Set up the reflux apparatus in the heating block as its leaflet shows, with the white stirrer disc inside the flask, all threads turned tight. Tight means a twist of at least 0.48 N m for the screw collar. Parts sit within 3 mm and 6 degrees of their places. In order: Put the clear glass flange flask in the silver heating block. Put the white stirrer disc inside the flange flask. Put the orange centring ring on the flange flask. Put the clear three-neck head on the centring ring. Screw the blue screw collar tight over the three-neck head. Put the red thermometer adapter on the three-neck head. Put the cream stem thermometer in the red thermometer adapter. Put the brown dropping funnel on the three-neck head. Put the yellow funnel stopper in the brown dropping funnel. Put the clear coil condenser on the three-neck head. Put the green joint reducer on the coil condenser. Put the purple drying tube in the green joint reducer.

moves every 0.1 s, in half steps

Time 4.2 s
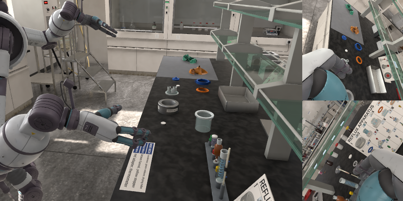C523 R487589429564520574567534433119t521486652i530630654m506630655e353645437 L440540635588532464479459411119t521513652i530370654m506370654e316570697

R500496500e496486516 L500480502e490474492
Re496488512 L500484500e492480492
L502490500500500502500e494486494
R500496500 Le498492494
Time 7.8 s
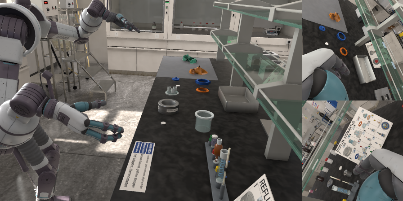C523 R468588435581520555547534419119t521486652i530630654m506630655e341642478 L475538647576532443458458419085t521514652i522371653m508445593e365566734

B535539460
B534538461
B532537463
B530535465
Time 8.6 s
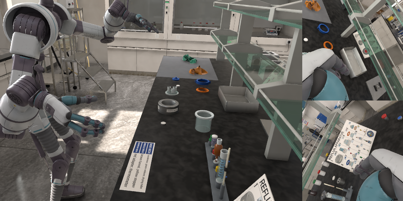C523 R456588442590520539531534411119t521486652i530630654m506630655e339642509 L502538649564532430444458429085t521514652i522371653m508445593e411566756

B514517483
B510512487
B506508492
hold
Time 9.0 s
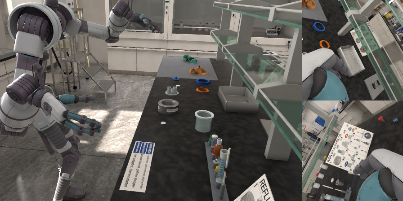C523 R454588444591520536528534410119t521486652i530630654m506630655e339642515 L506538649562532428441458431085t521514652i522371653m508445593e421566759

B501503498
B501505496
B503509493
B504514490
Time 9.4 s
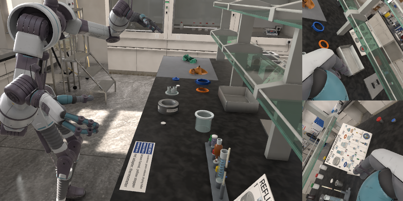C523 R452588444591520535527534410119t521486652i530630654m506630655e338642517 L507538649561532428440459431085t521514652i522371653m508445593e423566761

B505518487
B505521484
B506524482
B506527479
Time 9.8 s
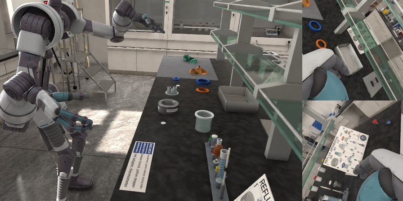C523 R446588449593520531523534409119t521486652i530630654m506630655e336642526 L510538651558532425437459434085t521514652i522371653m508445593e430566766

B507530477
B508533475
B509536474
B510538472
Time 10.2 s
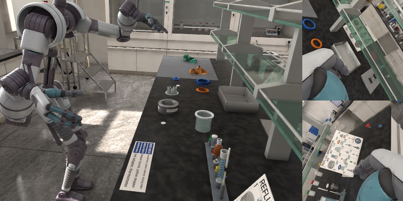C523 R436588456595520525517534407119t521486652i530630654m506630655e332642540 L515538653552532421433458439085t521514652i522371653m508445593e443566773

B510539470
B510540469
B510540469
B511541469
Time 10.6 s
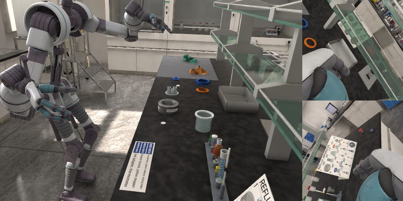C523 R427588464596520517510534406119t521486652i530630654m506630655e329642558 L520538655546532417428458444085t521514652i522371653m508445593e459566780

B511542468
B511542468
B510541469
B510540470
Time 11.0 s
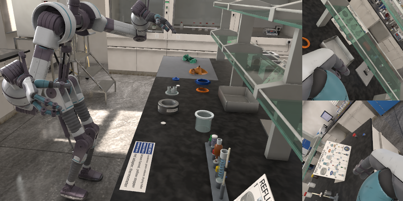C523 R416588475598520509501534406119t521486652i530630654m506630655e328642577 L526538656539532414424458450085t521514652i522371653m508445593e477566787

B510539470
B510537471
B509535473
B508533475
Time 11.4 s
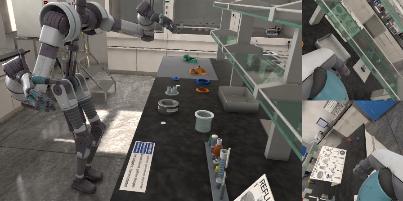C523 R408588485598520501494534406119t521486652i530630654m506630655e327642594 L532538657531532411420458457085t521514652i522371653m508445593e493566791

B507531477
B507528479
B506524482
B505521484
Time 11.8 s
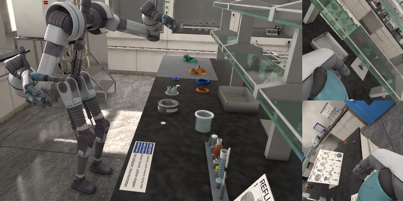C523 R402588493598520495488534407119t521486652i530630654m506630655e328642607 L536538658526532409418458462085t521514652i522371653m508445593e506566794

B504517487
B503514490
B502510493
B501506495
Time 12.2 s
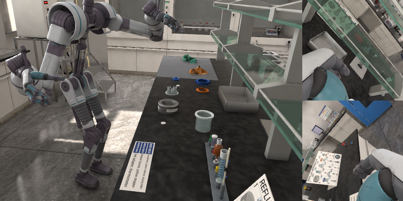C523 R400588498598520492485534407119t521486652i530630654m506630655e329642613 L539538658523532408416458464085t521514652i522371653m508445593e512566795

hold
hold
hold
hold
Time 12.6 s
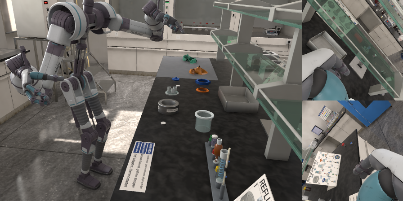C523 R399588498598520492485534407119t521486652i530630654m506630655e329642614 L538538657523532408416458465085t521514652i522371653m508445593e513566795

hold
hold
hold
hold
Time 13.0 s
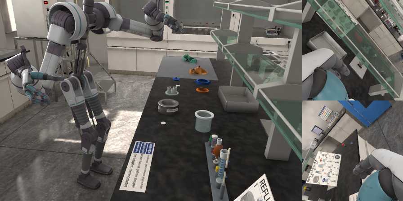C523 R399588498598520492485534407119t521486652i530630654m506630655e329642614 L539538658523532408416458465085t521514652i522371653m508445593e513566795

hold
hold
hold
E505501
E526502
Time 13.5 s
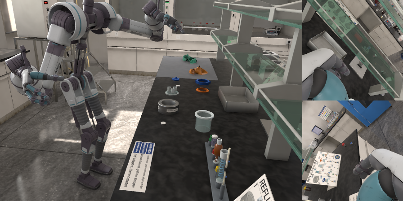C523 R399588498598520492485534407119t521486652i530630654m506630655e329642614 L539538658523532408416458465085t521514652i522371653m508445593e513566795

E558506
E594509
E620512
E630512
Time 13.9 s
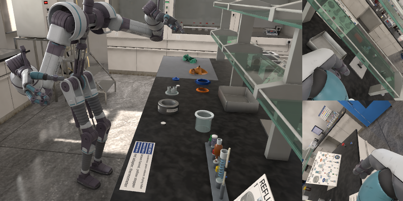C523 R399588498598520492485534407119t521486652i530630654m506630655e329642614 L538538658523532408416458465085t521514652i522371653m508445593e513566795

E621511
E594509
E558506
hold
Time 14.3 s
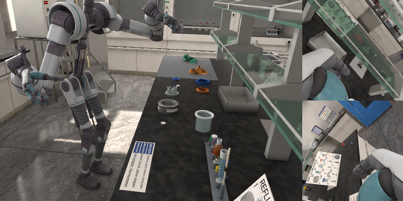C523 R399588498598520492485534407119t521486652i530630654m506630655e329642614 L538538658523532408416458465085t521514652i522371653m508445593e513566795

hold
hold
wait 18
L500502500
L498504498498502502500
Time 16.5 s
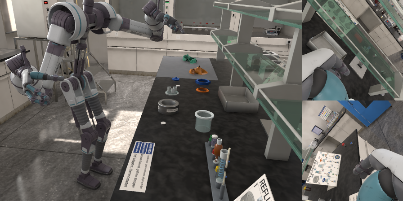C523 R399588498598520492485534407119t521486652i530630654m506630655e329642614 L538538657523532408416458465085t521514652i522371653m508445593e513566795

L495510495497502507500
L493516493496504513500e497500507
L490522489494506517500e495496511
L486526488491508520500e492498515
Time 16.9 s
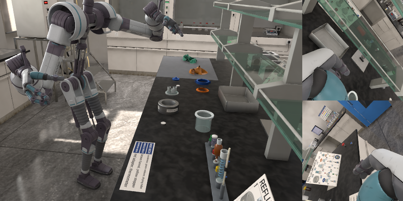C523 R399588498598520492485534407119t521486652i530630654m506630655e329642614 L537541656517531406419450469085t521514652i522371653m508445593e512566796

L482532486489508524500e492502515
L480536487488508530500e490502518
L478536485487508534500e491500520
L474538486484508541500e487500522
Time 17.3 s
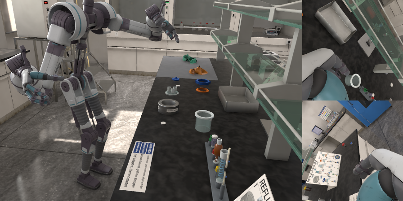C523 R399588498598520492485534407119t521486652i530630654m506630655e329642614 L532547653508525404429434477085t521514652i522371653m508445593e510567799

L472540486482506545500e485502524
L470536488481506549500e484500527
L468536488478504556500e484500529
L468534490477502562500e482500531
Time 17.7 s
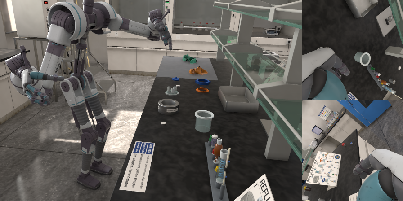C523 R399588498598520492485534407119t521486652i530630654m506630655e329642614 L525555649498510401459409492085t521514652i522371653m508445593e508567804

L471528494475498566500e480500531
L475520497473494568500e478498531
L484520500474490574500e479500533
L492512503473488579500e479498533
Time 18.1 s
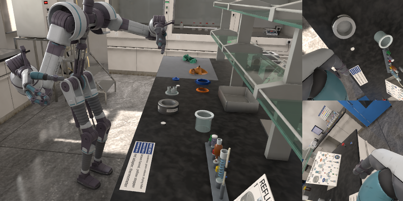C523 R399588498598520492485534407119t521486652i530630654m506630655e329642614 L521559649503492400507401508085t521514652i522371653m508445593e504568810

L503506508471484583500e477496536
L514506512472480585500e475496536
L529506516472474589500e473496536
L542506522473470591500e473496534
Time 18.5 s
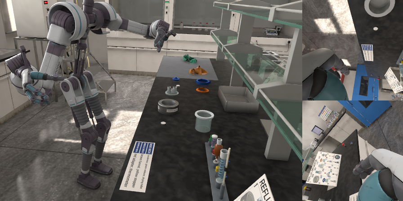C523 R399588498598520492485534407119t521486652i530630654m506630655e329642614 L526559651528482406558425532085t521514652i522371653m508445593e499567817

L557512528473466591500e473496534
L570520534473464593500e473496534
L581526543471458593500e471494535
L591538554473454593500e471492535
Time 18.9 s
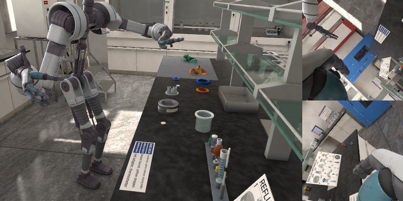C523 R399588498598520492485534407119t521486652i530630654m506630655e329642614 L541564659561494421577480561085t521514652i522371653m508445593e494565823

L596552563475452591500e470494533
L597560573474450589500
L596572581476446586500
L592586592478442586500
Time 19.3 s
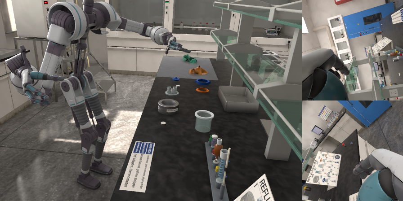C523 R399588498598520492485534407119t521486652i530630654m506630655e329642614 L562578675578528445546533582085t521514652i522371653m508445593e488563830

L585594599479440582500
L576602608481440578500e472492528
L563608614482440573500e471496526
L549612618484438569500e473490526
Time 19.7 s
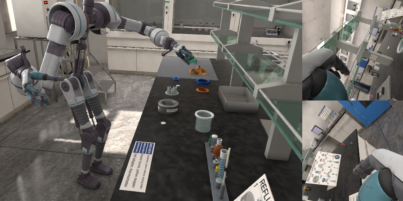C523 R399588498598520492485534407119t521486652i530630654m506630655e329643614 L576600698571564470487554583085t521514652i522371653m508445593e483560835

L538608622485438565500
L523608620488440560500
L511604620492442556500
L498598615493444551500
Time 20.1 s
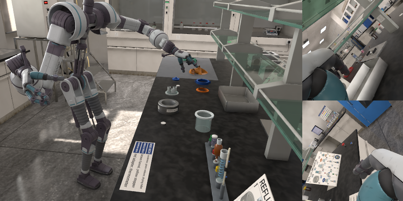C523 R399588498598520492485534407119t521486652i530630654m506630655e329642614 L579623723548587488435544562085t521514652i522371653m508445593e478557840

L490592611495446547500
L482582602496448543500
L475574594497452539500
L472564585499458535500
